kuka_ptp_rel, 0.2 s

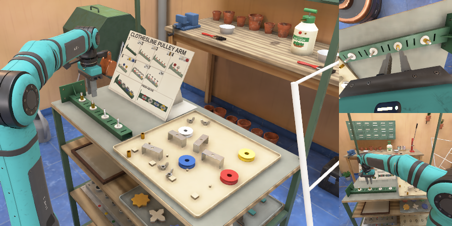R joints -48 -4 101 0 82 44, 436 416 105, 0 0 -100, -7 100 0, 22. Camera -21 -685 667, 53 69 -49, 80 -61 2

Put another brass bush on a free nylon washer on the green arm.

PTP_REL {A1 2.50, A2 -2.78, A3 2.81, A4 0.00, A5 0.01, A6 -2.50}
GRIP(26.8)
